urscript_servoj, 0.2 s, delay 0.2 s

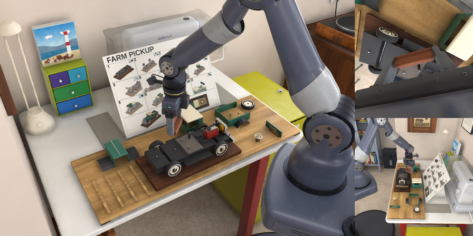R joints 8 41 92 0 46 -15, 499 -59 130, 1 0 -100, 12 -99 0, 74. Torso joints 534. Camera 149 732 822, 31 -73 -61, -92 -39 0
servoj([0.1347, 0.7201, 1.6110, 0.0021, 0.8018, -0.2582])
rq_move(84)
set_torso([0.534])

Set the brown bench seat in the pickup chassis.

servoj([0.0901, 0.6310, 1.7321, 0.0098, 0.7709, -0.7871])
rq_move(110)
